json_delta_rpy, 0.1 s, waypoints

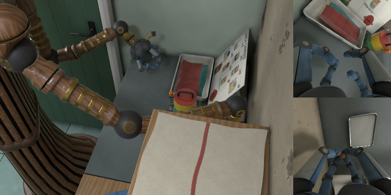R 805 -480 897, 0 -1 -100, -26 97 -1, 13, tips 0 -16 178, 16 0 178, 0 16 179, -16 0 178. L 652 114 906, 52 -42 -74, 53 -52 67, 27, tips 0 20 172, 34 0 132, 0 -27 179, -34 0 132. Base. Camera 323 -1169 2155, 13 65 -75, 96 -27 -6

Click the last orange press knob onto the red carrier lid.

{"right": {"position": {"x": -12.9, "y": 65.8, "z": 50.0}, "rotation": {"roll": 0.5, "pitch": 0.1, "yaw": 0.0}, "grip": 0.00, "thumb": {"thumb_x": 0.0, "thumb_y": 18.9, "thumb_z": -11.4}, "index": {"index_x": -26.6, "index_y": 0.0, "index_z": -17.3}, "middle": {"middle_x": 0.8, "middle_y": -27.9, "middle_z": -18.9}, "ring": {"ring_x": 27.2, "ring_y": 1.0, "ring_z": -18.1}}, "left": {"position": {"x": -0.8, "y": -0.1, "z": 0.6}, "thumb": {"thumb_x": 0.0, "thumb_y": -0.3, "thumb_z": 0.5}, "index": {"index_x": 0.1, "index_y": 0.0, "index_z": -0.1}, "middle": {"middle_x": 0.2, "middle_y": 0.0, "middle_z": 0.5}, "ring": {"ring_x": -0.4, "ring_y": 0.0, "ring_z": 0.7}}, "base": {"forward": -0.1, "left": -0.1, "turn_left": 0.0}}
